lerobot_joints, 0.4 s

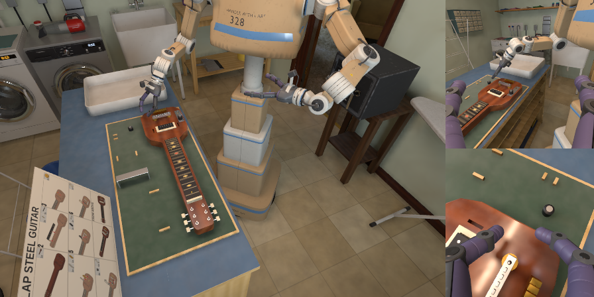R joints -10 22 3 108 -12 -61 129, 414 -414 117, 60 -20 -77, -32 -95 -1, 37, tips 0 -27 146, 0 26 146. L joints 60 39 -59 70 -73 59 107, 381 129 372, -25 -97 -7, -97 25 0, 126, tips 0 75 146, 0 -74 147. Torso joints 712. Base. Camera 1205 325 888, -65 -27 -71, -38 93 -1
{"right_j1.pos": -10.0, "right_j2.pos": 21.6, "right_j3.pos": 3.1, "right_j4.pos": 107.9, "right_j5.pos": -11.6, "right_j6.pos": -60.5, "right_j7.pos": 128.8, "right_grip.pos": 29, "right_thumb_x.pos": 0.0, "right_thumb_y.pos": -27.2, "right_thumb_z.pos": 146.4, "right_index_x.pos": 0.0, "right_index_y.pos": 26.1, "right_index_z.pos": 146.5, "left_j1.pos": 59.7, "left_j2.pos": 39.5, "left_j3.pos": -58.7, "left_j4.pos": 69.8, "left_j5.pos": -72.6, "left_j6.pos": 59.3, "left_j7.pos": 107.5, "left_grip.pos": 100, "left_thumb_x.pos": 0.0, "left_thumb_y.pos": 74.6, "left_thumb_z.pos": 146.0, "left_index_x.pos": 0.0, "left_index_y.pos": -74.1, "left_index_z.pos": 146.5, "t1.pos": 711.9, "forward.pos": 0.0, "left.pos": 0.0, "turn_left.pos": 0.0}

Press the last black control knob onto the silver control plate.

{"right_j1.pos": 0.0, "right_j2.pos": 25.8, "right_j3.pos": -10.1, "right_j4.pos": 98.1, "right_j5.pos": 14.9, "right_j6.pos": -66.1, "right_j7.pos": 128.3, "right_grip.pos": 29, "right_thumb_x.pos": 0.0, "right_thumb_y.pos": -27.2, "right_thumb_z.pos": 146.4, "right_index_x.pos": 0.0, "right_index_y.pos": 26.2, "right_index_z.pos": 146.4, "left_j1.pos": 59.7, "left_j2.pos": 39.5, "left_j3.pos": -58.6, "left_j4.pos": 69.9, "left_j5.pos": -72.6, "left_j6.pos": 59.2, "left_j7.pos": 107.6, "left_grip.pos": 100, "left_thumb_x.pos": 0.0, "left_thumb_y.pos": 74.6, "left_thumb_z.pos": 146.0, "left_index_x.pos": 0.0, "left_index_y.pos": -74.1, "left_index_z.pos": 146.5, "t1.pos": 711.4, "forward.pos": -0.3, "left.pos": 0.0, "turn_left.pos": 0.0}
